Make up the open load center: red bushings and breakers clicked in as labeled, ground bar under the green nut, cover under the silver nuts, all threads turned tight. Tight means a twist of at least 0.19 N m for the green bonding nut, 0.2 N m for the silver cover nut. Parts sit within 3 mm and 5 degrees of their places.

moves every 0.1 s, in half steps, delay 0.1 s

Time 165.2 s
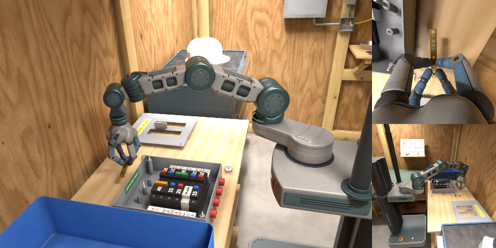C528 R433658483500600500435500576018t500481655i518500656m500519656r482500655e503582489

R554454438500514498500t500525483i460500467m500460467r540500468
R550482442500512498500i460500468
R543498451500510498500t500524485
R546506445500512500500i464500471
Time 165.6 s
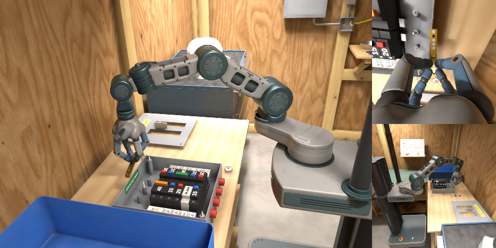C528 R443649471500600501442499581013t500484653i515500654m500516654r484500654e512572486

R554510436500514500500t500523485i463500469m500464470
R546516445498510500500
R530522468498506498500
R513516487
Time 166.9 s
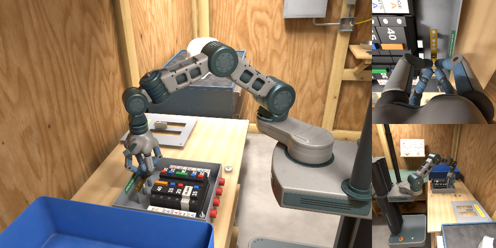C528 R454656458500600500451500587013t500484653i515500654m500516654r484500654e519569481

R500518500
R500518500
R500518500
R500516500e500514502
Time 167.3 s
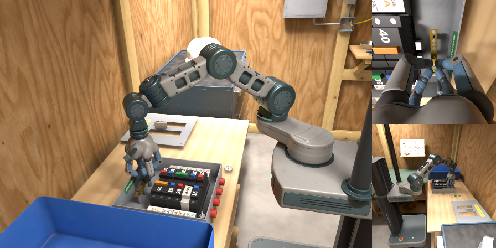C528 R453660458500600500451500587013t500484653i515500654m500516654r484500654e518570480

R500510500
hold
R500504500
hold
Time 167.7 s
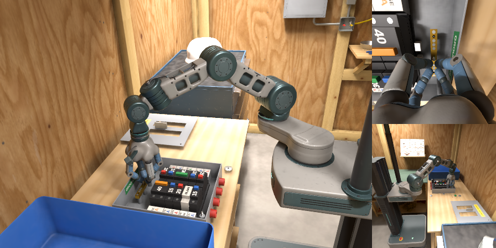C528 R453662458499600500451500587013t500484653i515500654m500516654r484500654e518572481

Rt500522485i464500470m500464471r537500470
R500506500t500515491i473500480m500473481r528500480
R502508500504498498500t500501499i494500495m500494496r507500495
Rt500490504i511500503m500510503r490500503
R500506502502500498500t500487505i514500504m500513504r487500504
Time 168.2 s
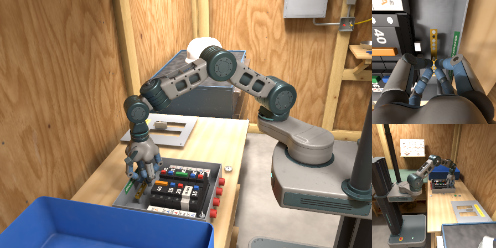C528 R453662458499600500450499587013t500483653i516500654m500516654r484500654e518572480

Rt500486505i516500505m500516505r485500504
R500498502t500493502i512500503m500512503r487500503
R502474500500496500500t500499500i503500501m500503501r496500501
R501452508500490500500i501500500m500501500r501500499
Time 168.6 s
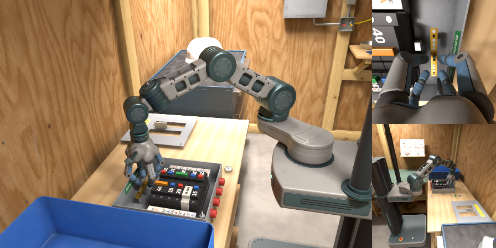C528 R454662459500600501450499587041t500470658i530500658m500530658r469500658e517572480

R502440528500468500500i498500500m500499500
R503440548500444498500
R504456562500430498500r501500500
R503476568500424498500t500499500i500500499r500500501
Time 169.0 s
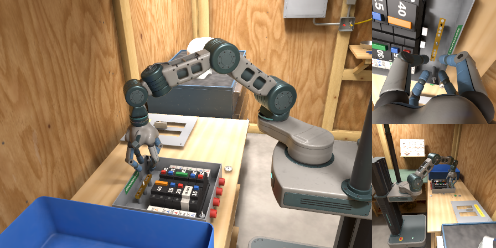C528 R454650466500600501427500568039t500471658i529500658m500530658r471500657e521567484

R505490570500422498500i501500500
R505496570500422500500m500501500r499500500
R505498570500420500500i501500500e514504535
R505502570500420500500t500499500i501500500
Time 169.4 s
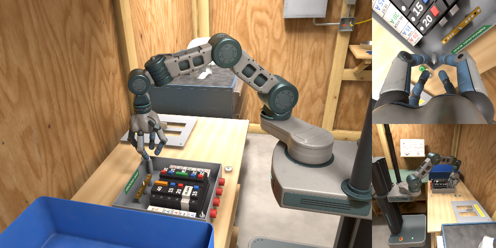C528 R455647481500600501401500516040t500470658i530500658m500530658r471500658e524565491

R505512568500422498500r499500500
R505522566502422498500i501500500r499500500
R504542562502430500500
R506558552500442500500
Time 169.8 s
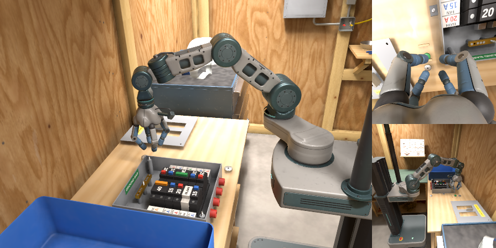C528 R456651496500600501409501459042t500469658i530500658m500530658r470500658e525566498

R502556532500464500500
R501546512500484500500
R500526502
hold
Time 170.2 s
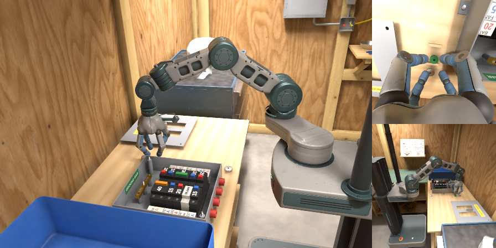C528 R457662501501600501421501439042t500469658i531500658m500530658r469500658e524570502

hold
hold
R500516498
R500532498500502502500
R500538498e494520500
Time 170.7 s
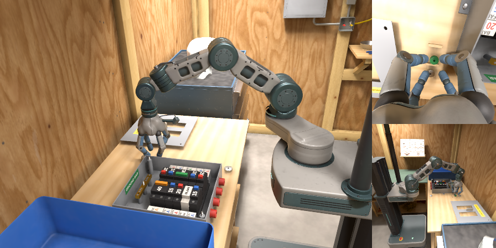C528 R457664501500600501420501439042t500469658i531500658m500530658r469500658e523571502

R502530500t500507500i494500500m500493500r506500500e498520502
R502518500t500513500i488500500m500487500r512500500e500514502
R500508500t500513500i488500500m500487500r512500500e498502500
Rt500506500i489500500m500498500r511500500
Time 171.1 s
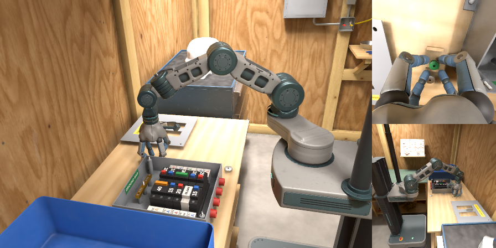C528 R457670502499600501420500440032t500475658i526500658m500526658r473500658e523574502

R502506500t500505499i494500500m500500498r505500500
Rt500502499i498500499m500493497r501500499
Rt500506497i493500496m500487495r505500497
Ri491500495m500486495r507500496
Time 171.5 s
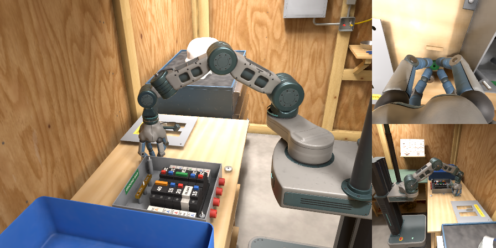C528 R457670501499600501420500440022t500482658i519500659m500524658r481500658e523574502

R510504503i492500496
R517502509
R521500519
R522500529t500503499m500486495
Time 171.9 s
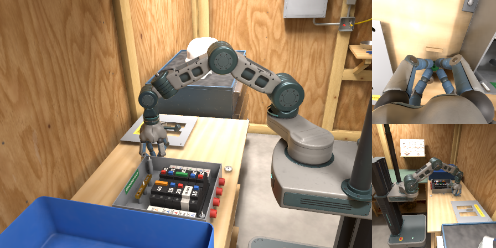C528 R458670501499600501420499439018t500485656i516500656m500523659r483500656e524573502

R521502539t500502499i495500498m500482493r504500498
R519504547t500503499i495500498m500478491r505500498
R515506549i494500497m500473489r506500498
R498502502500500500500t500504498i493500496m500468487r507500497 B500500500
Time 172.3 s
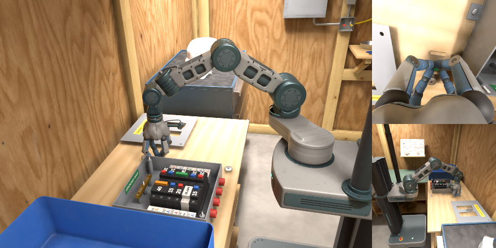C528 R460669503498600499422498437028t500488655i513500655m500535663r486500654e526572504

Ri492500495m500465486r508500496
R500500502t500504498i491500495m500468486r509500495
Rm500487493
R500498498
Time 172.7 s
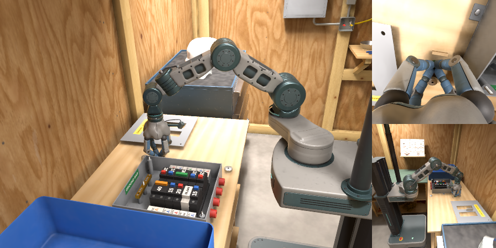C528 R460669504498600499423498437006t500488655i513500655m500514655r487500655e526572505

R500500496
R500498496502500498500t500502499i494500497m500492496r505500497
R500498498502500496500t500494501i503500500m500501499r497500500
R498498500t500487502i512500502m500510501r489500502
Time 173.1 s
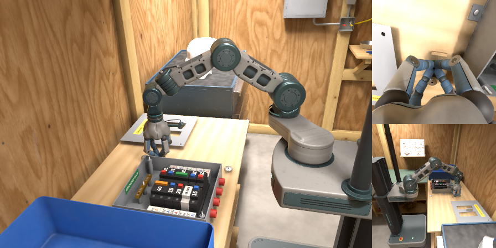C528 R460669503499600500422499437006t500488655i513500655m500514655r487500655e526572504

R498496502t500486503i514500503m500513503r487500503
Rt500490502m500512503
R502498502
hold
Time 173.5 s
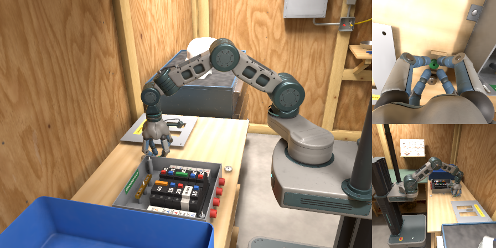C528 R460668503500600500422500437030t500475658i524500657m500524657r476500657e525572503

R500500502m500501500
hold
R500502500502510500500
R500504498502522500500
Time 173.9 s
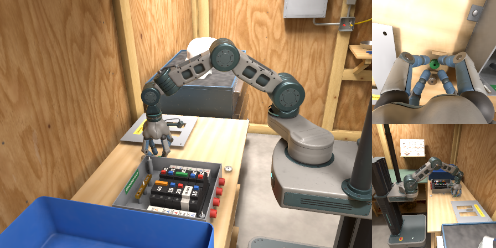C528 R460668503500600500422500437034t500473658i526500658m500526658r474500658e525572504

R500508496500522500500
R500514498500514500500t500503500i497500500m500497500r503500500
R500512500t500507500i494500500m500494500r506500500
R500506500t500505498i494500498m500494498r506500498
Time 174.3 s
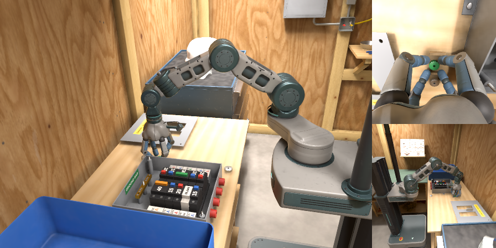C528 R460670503500600501415501448033t500474658i526500658m500526658r474500658e524572503

Rt500508496i488500495m500489495r512500495
R500502500t500510495i485500493m500485493r515500493
Rt500508497i487500495m500488495r512500495
hold
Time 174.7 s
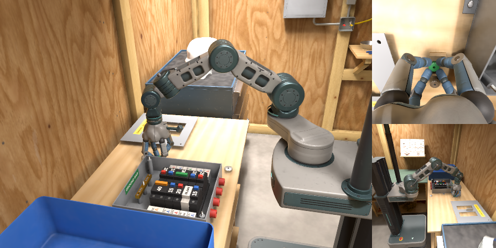C528 R460671503500600501414501448021t500480656i520500656m500520656r480500656e524573503

hold
R500482500
R500458500i488500494r512500495
R499428492500492500500
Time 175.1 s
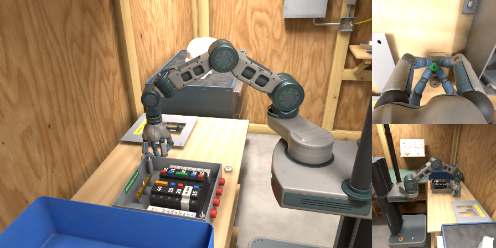C528 R460670503500600501414501448020t500480656i520500657m500520656r480500656e524572503

R499406484500480500500t500507497i487500493m500488494r513500494
R496408468500460500500t500508496i486500493m500487494e519474487
R493428452500440500500t500508497
R490456443500428498500
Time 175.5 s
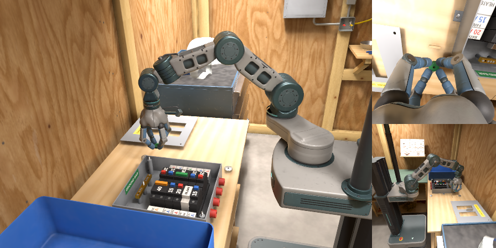C528 R460652500500600501424500435020t500480656i520500657m500520656r481500657e529565501

R488480439500422498500r514500493
R490496439500422500500
R492504438500422500500
R490508439500422500500
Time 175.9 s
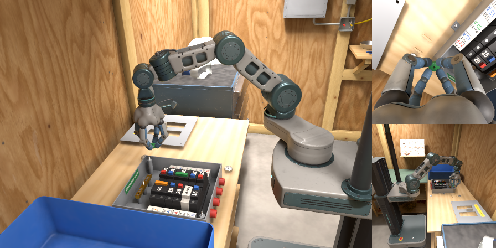C528 R457646487500600501470500405020t500481657i520500657m500520656r481500657e527564495

R488510437500422500500e484518471
R490510439500422500500
R492508440500422500500
R492510438500420500500
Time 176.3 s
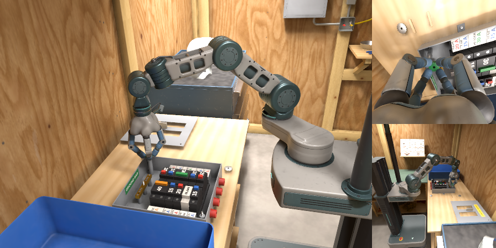C528 R455648473500600501528501404020t500481657i520500657m500520656r481500657e524567489

R490512439500420500500
R490514441500424502500
R490516443500426502500
R495520452500440500500
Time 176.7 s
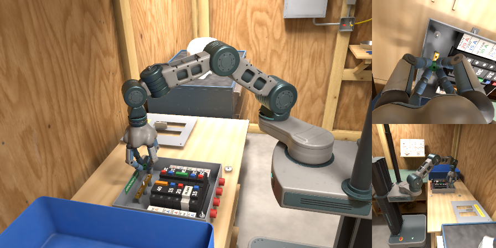C528 R453651460499600501577501436020t500481657i520500657m500520656r481500657e520569482

R496522468500458500500
R497516484498478500500
hold
hold
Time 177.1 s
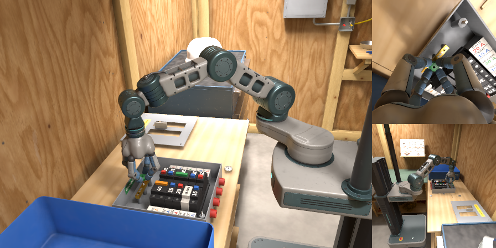C528 R452655452499600500594501465020t500481657i520500657m500520656r481500657e517571478

R500500500500500500500
hold
R500500500500494500500
R500504500502480500500e500512498
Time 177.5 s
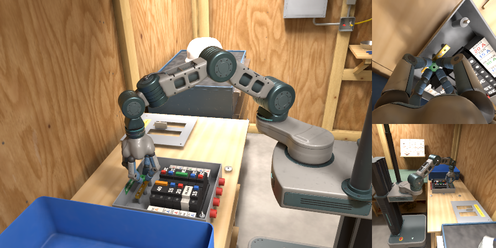C528 R452655452500600500594500466020t500481657i520500657m500520656r481500657e517571478

R500508500502466500500
R500510500500460500500
R500510500500458500500
R500510500500458500500
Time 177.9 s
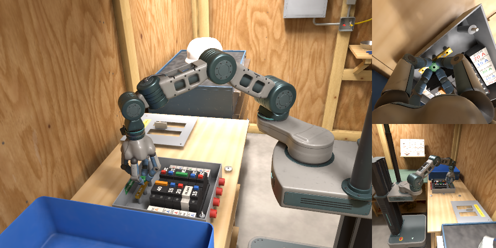C528 R452656452499600501599501487020t500481657i520500657m500520656r481500657e517573477

R500510500500464500500
R500510500500480500500
R500510500500502500500
R500506500500532500500
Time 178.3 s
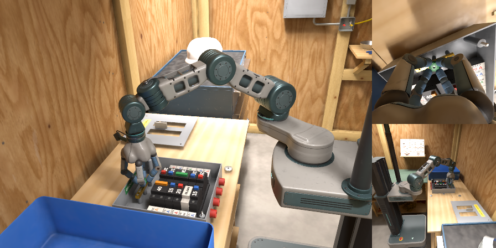C528 R452659452500600501599500512020t500481657i520500657m500520656r481500657e517574477

R500504500500562500500
R500504500500592500500
R500504500500612500500e500506500
R500504500500620500500
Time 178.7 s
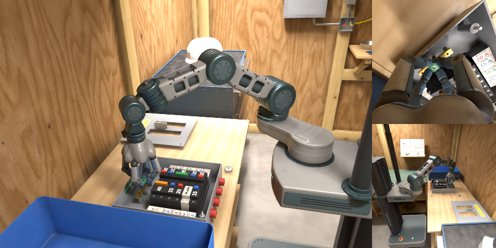C528 R452659452499600501596501470020t500481657i520500657m500520656r481500656e516573477

R500504500500620500500
R500504500500620500500
R500504500500622500500
R500504500500622500500e500502500
